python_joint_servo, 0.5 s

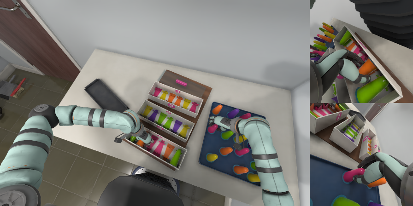R joints 30 39 -19 91 93 -85 -16, 495 -219 69, 0 0 -100, 45 89 0, 24, tips 13 21 105, 18 57 106, 3 58 105. L joints 55 50 -74 115 89 -71 -4, 335 101 47, 3 26 -96, 14 95 26, 35, tips 11 -15 104, 18 -63 105, 3 -63 105. Torso joints 281. Base. Camera 237 -29 760, 39 17 -91, 31 -95 -5
right.servo_j([0.515, 0.688, -0.338, 1.582, 1.625, -1.481, -0.283])
right.gripper.move(0.024)
right.move_thumb(0.013, 0.021, 0.105)
right.move_index(0.018, 0.057, 0.106)
right.move_middle(0.003, 0.058, 0.105)
left.servo_j([0.952, 0.865, -1.287, 2.015, 1.555, -1.243, -0.070])
left.gripper.move(0.035)
left.move_thumb(0.011, -0.015, 0.104)
left.move_index(0.018, -0.063, 0.105)
left.move_middle(0.003, -0.063, 0.105)
torso.move(0.281)
base.move(0.000, 0.000, 0.000)

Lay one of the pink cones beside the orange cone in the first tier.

right.servo_j([0.515, 0.687, -0.337, 1.579, 1.624, -1.479, -0.287])
right.gripper.move(0.003)
right.move_thumb(0.014, 0.035, 0.102)
right.move_index(0.018, 0.046, 0.104)
right.move_middle(0.003, 0.053, 0.105)
left.gripper.move(0.036)
left.move_index(0.017, -0.062, 0.105)
left.move_middle(0.003, -0.062, 0.105)
